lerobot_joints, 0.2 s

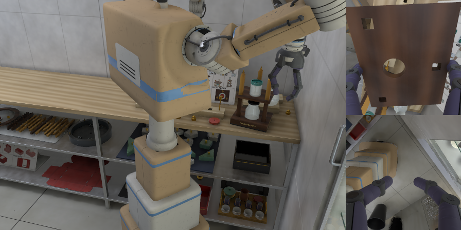R joints 148 54 -122 138 -78 33 -105, 263 -333 420, 0 1 -100, 3 -100 -1, 33, tips 0 -25 146, 0 24 147. L joints 120 43 -124 96 -75 19 22, 409 361 340, 0 0 -100, 45 89 1, 126, tips 0 77 145, 0 -71 147. Torso joints 647. Base. Camera -485 -902 838, 45 75 -49, 86 -52 0
{"right_j1.pos": 148.3, "right_j2.pos": 54.4, "right_j3.pos": -122.5, "right_j4.pos": 137.6, "right_j5.pos": -78.3, "right_j6.pos": 33.4, "right_j7.pos": -104.6, "right_grip.pos": 26, "right_thumb_x.pos": 0.0, "right_thumb_y.pos": -25.1, "right_thumb_z.pos": 145.8, "right_index_x.pos": 0.0, "right_index_y.pos": 24.3, "right_index_z.pos": 146.7, "left_j1.pos": 119.9, "left_j2.pos": 43.1, "left_j3.pos": -123.8, "left_j4.pos": 95.8, "left_j5.pos": -75.3, "left_j6.pos": 19.5, "left_j7.pos": 22.1, "left_grip.pos": 100, "left_thumb_x.pos": 0.0, "left_thumb_y.pos": 76.5, "left_thumb_z.pos": 145.1, "left_index_x.pos": 0.0, "left_index_y.pos": -71.4, "left_index_z.pos": 146.8, "t1.pos": 646.5, "forward.pos": 0.0, "left.pos": 0.0, "turn_left.pos": 0.0}

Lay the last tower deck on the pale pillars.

{"right_j1.pos": 148.2, "right_j2.pos": 54.3, "right_j3.pos": -122.6, "right_j4.pos": 137.4, "right_j5.pos": -78.3, "right_j6.pos": 33.4, "right_j7.pos": -104.8, "right_grip.pos": 26, "right_thumb_x.pos": 0.0, "right_thumb_y.pos": -25.8, "right_thumb_z.pos": 145.8, "right_index_x.pos": 0.0, "right_index_y.pos": 24.4, "right_index_z.pos": 146.6, "left_j1.pos": 119.9, "left_j2.pos": 43.1, "left_j3.pos": -123.7, "left_j4.pos": 95.8, "left_j5.pos": -75.3, "left_j6.pos": 19.5, "left_j7.pos": 22.2, "left_grip.pos": 93, "left_thumb_x.pos": 0.0, "left_thumb_y.pos": 41.4, "left_thumb_z.pos": 152.6, "left_index_x.pos": 0.0, "left_index_y.pos": -21.2, "left_index_z.pos": 149.7, "t1.pos": 646.6, "forward.pos": 0.4, "left.pos": -1.1, "turn_left.pos": -0.8}
